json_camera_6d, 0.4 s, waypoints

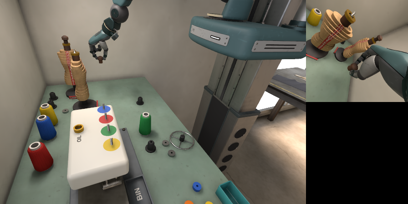R -265 -225 778, -6 68 73, -100 -7 -2, 11, tips 15 29 124, 15 66 125, 6 44 63. Base. Camera 478, 7 -84 -54
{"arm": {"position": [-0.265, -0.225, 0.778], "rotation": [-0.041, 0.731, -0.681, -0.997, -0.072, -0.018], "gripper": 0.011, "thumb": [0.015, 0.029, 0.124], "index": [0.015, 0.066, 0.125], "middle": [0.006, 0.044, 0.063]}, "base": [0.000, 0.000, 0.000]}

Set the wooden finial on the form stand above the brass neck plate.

{"arm": {"position": [-0.306, -0.246, 0.657], "rotation": [0.133, 0.736, -0.664, -0.985, 0.027, -0.168], "gripper": 0.000, "thumb": [0.016, 0.039, 0.122], "index": [0.017, 0.055, 0.122], "middle": [0.006, 0.044, 0.063]}, "base": [0.000, 0.000, 0.000]}
